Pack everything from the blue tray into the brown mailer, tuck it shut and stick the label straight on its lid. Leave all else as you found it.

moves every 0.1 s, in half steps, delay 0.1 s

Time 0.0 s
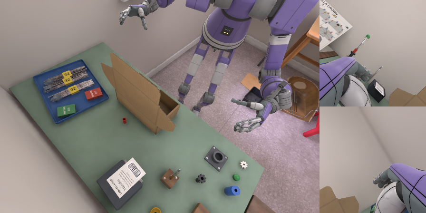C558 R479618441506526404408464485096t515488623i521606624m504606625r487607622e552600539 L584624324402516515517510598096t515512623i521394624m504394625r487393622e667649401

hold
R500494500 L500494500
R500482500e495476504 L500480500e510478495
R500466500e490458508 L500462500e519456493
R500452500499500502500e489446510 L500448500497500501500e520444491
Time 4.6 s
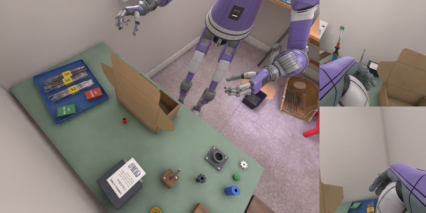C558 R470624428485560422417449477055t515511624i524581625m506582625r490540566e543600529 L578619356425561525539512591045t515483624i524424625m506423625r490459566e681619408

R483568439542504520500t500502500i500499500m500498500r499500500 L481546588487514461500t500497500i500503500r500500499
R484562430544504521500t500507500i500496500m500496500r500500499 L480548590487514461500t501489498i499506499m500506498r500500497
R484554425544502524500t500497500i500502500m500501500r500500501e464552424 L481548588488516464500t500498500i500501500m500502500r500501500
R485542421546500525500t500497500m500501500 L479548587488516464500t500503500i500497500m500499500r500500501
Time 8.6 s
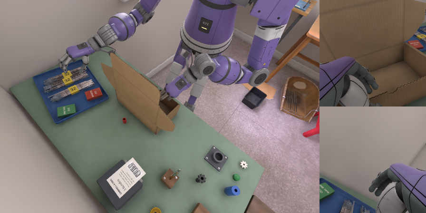C558 R413643380456585471429447454051t515514624i524580625m506580625r490540566e488618471 L519653362473593525567500574024t515471624i524432626m507433625r490460566e622627380

Lt500496500i500506500m500505500
Lt500496500i500505500m500505500
Lt500496500i500506500m500505500
Lt500496500i500506500m500505500
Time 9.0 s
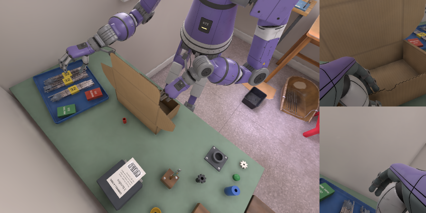C558 R413643380456585471429447454051t515514624i524580625m506580625r490540566e488618471 L519654362473593525567500574013t515467624i524439626m507439625r490460566e622627380

Lt500496500i500506500m500505500
Lt500496500i500506500m500505500
Lt500495500i500506500m500505500
Lt500495500m500505500
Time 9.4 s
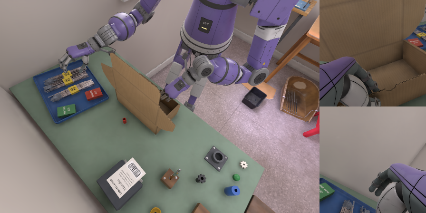C558 R413643380456585471429447454051t515514624i524580625m506580625r490540566e488618471 L519654362473593525567500574002t515462625i524446626m507445626r490460566e622627380

Lt500499500m500501500
Lt500494497i499505498m499502498r500500499
L504500497t501488495i498507497m499505497r500500497
L521500482t501485494i498508496m499506496
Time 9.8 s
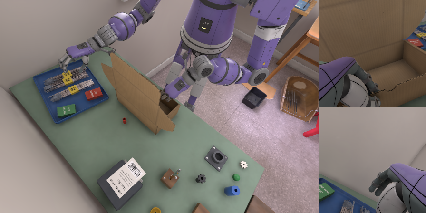C558 R413643380456585471429447454051t515514624i524580625m506580625r490540566e488618471 L519654362473593525567500574000t515461624i524448626m506447625r490459565e622627380

L540500462m500505497r500500497
L553500451m500506497r500500497
L559498445r500500497
L560498446i498507498m499507497r500500497
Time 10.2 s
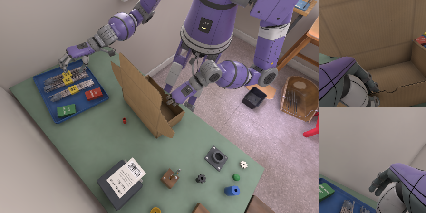C558 R413643380456585471429447454051t515514624i524580625m506580625r490540566e488618471 L529654353473593525567500574000t515461624i524449625m507446625r490459561e632622375

L559498445e562456465
L553500451t503486496r500499497e555456468
L545500458e542464477
L526500477e523480490
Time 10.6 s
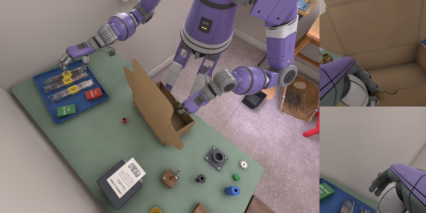C558 R413643380456585471429447454051t515514624i524580625m506580625r490540566e488618471 L540654343472593525567500574000t514461624i524449626m507446625r490459557e643613369

Lt503486495m499508496r500499499e511492497
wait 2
L500500500
L500500500500498500500
L499500506500492500500
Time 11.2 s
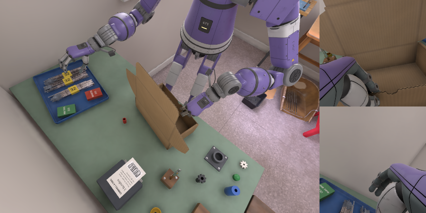C558 R413643380456585471429447454051t515514624i524580625m506580625r490540566e488618471 L541654342473593525567500574000t514461624i524449626m506446625r490458556e644612369

L498500512500486500500
L497500514500482500500
L497500514500480500500
L497500514500482500500
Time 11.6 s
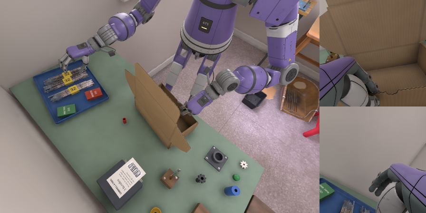C558 R413643380456585471429447454051t515514624i524580625m506580625r490540566e488618471 L541654344470593522560500580000t514461624i524449626m506445626r490458556e642616375

L497500514500482500500
L495500513500482500500t505486494m499509495r500499499
L496500512500482500500
L496500507500488500500
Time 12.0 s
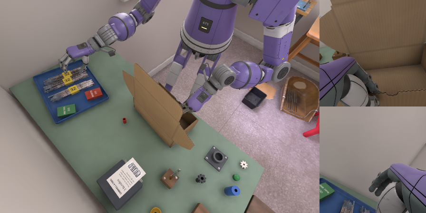C558 R413643380456585471429447454051t515514624i524580625m506580625r490540566e488618471 L540654346467593518549500587000t514461624i524450625m506445626r490457556e639619383

hold
hold
hold
R497504496499516493500 Lt503493498i499502499m500505498
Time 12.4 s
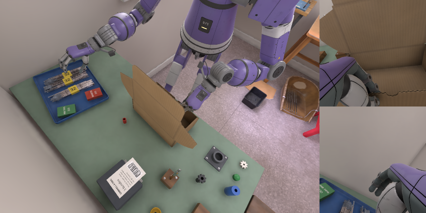C558 R413643380456585471429447454051t515514624i524580625m506580625r490540566e488618471 L540654347467593517546500589000t514461624i524450625m506445625r490457555e639620384

R495508493498532487500 Lt499500500i500501500m500500501
R493512487496546482500 Lt500501500i500499500m500499500
R490514488498552478500 L503496499t500501500i500499500m500498500
R490516488497556476500e520530389 L508474493t501501499i500497499m500498499
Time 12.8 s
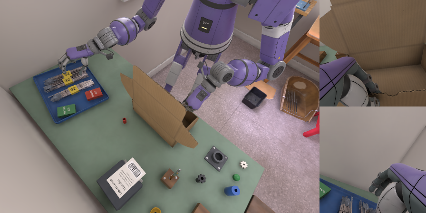C558 R412645378458589479415454474051t515514624i524580625m506580625r490540566e494626455 L540654347467593517546500589002t514463624i524449626m506444626r490457555e639620384

R490514488496556478500e507518393 L515452485t501502500i500497500m500497500
R490514488496556478500e486504407 L527440474500496504500t501509500i500488500m500492500r500502504
R489514487496556478500e466490419 L542442463501492512500t500514500i500485500m500488500r500503506
R488514489499556477500e459482419 L567456450504486522500t500517500i500483500m500484500r500503507
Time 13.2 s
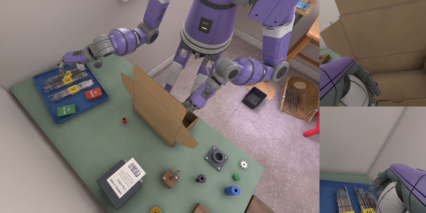C558 R411648377468594491405469511051t515514624i524580625m506580625r490540566e492627436 L544644343464592516544501590015t515469624i524441625m507437626r490458558e644616380

R489514490499556477500e465478416 L587476438505478534500t500518500i500481500m500483500r500501506
R489514490497556476500e460472418 L601484429504474540500t501511500r500500504
R489514490496554478500e462466423 L600486431502472539500
R486516493496556478500e465460420 L600484431498468533500t500501500m500499500r500500501
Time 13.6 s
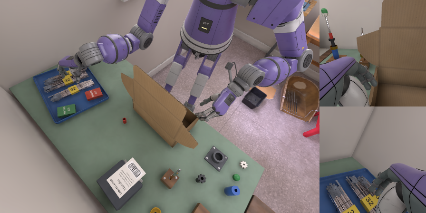C558 R409651375483598499414485548051t515514624i524580625m506580625r490540566e485622419 L561638330442581512529507595053t515487624i524420625m507419626r490460565e663599386

R487516491496554478500 L597482432494462524500
R490512493497546480500 L594478434488456514500
R492510494499536486500 L588478440484452505500
R496506498500520491500 L557488465488466498500
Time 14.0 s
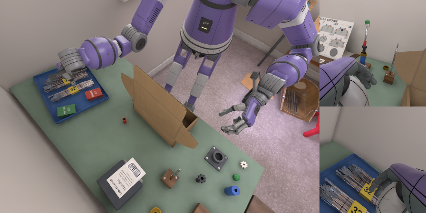C558 R407654373498600500435498576051t515514624i524580625m506580625r490540566e479613405 L580633315430570490501515599054t515488624i524419625m507419626r490460566e664597401

R498502499 L524496485
hold
hold
hold
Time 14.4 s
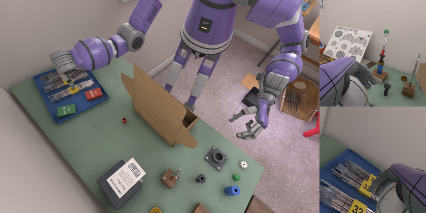C558 R407655373500600500439500580051t515514624i524580625m506580625r490540566e478612404 L585632312432571480491519598054t515488624i524419625m507419626r490460566e662600404

hold
hold
L499502502
hold
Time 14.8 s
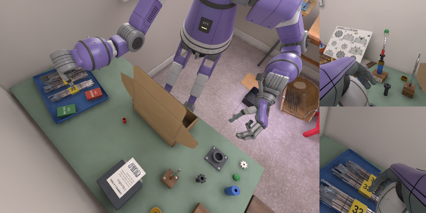C558 R407655373500600500439500579051t515514624i524580625m506580625r490540566e478612404 L585632312432571480491519598054t515488624i524419625m507419626r490460566e662600405

hold
hold
R496522498500496500500 L525492484495486497500
R493546496500492500500 L543486471490472497500
R495556497 L535488478492476498500
